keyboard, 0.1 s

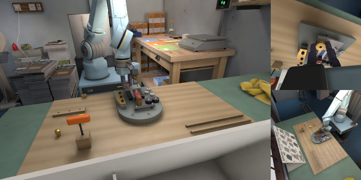R -57 273 607, 0 100 0, 74 0 68, 24. Camera 349, -2 44 90, 100 4 0

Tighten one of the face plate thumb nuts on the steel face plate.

> x24
